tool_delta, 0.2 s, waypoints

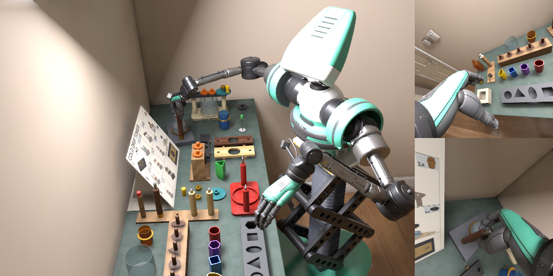R -217 1064 1854, 0 100 0, -61 0 79, 18, tips 14 30 124, 24 64 125, 6 64 126, -10 43 56, -22 42 51. L 131 917 977, 0 100 0, 91 0 41, 96, tips 15 12 123, 21 -106 124, 4 -106 125, -12 -107 122, -28 -104 102. Base. Camera 1226, -4 54 84, 100 8 0

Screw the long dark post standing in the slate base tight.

R499501500501500434506t501497500i500503500m500504500r500500500l500500500 L500501500500500500500 B500500500
